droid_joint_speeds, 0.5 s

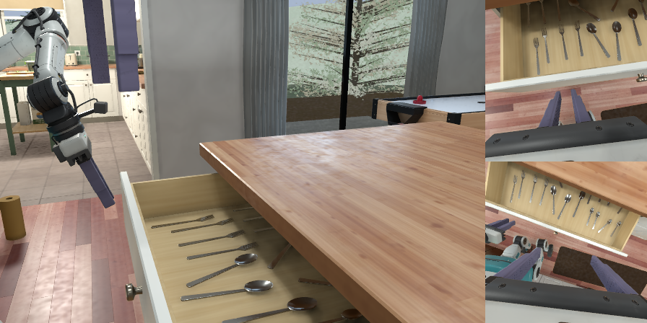R joints 3 128 27 93 -47 113 -159, 315 -398 435, 0 0 -100, 0 -100 0, 128. L joints 121 -2 -110 114 90 -64 104, 362 -67 142, 35 -7 -93, -20 -98 0, 26. Torso joints 283. Camera 167 -971 478, 51 82 -28, 85 -53 -1

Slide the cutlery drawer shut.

[0.00, -0.01, 0.00, 0.01, 0.00, 0.00, 0.00, 0.00, -0.20, -0.14, -0.23, -0.10, -0.26, 0.14, 0.14, 0.80, 0.003]
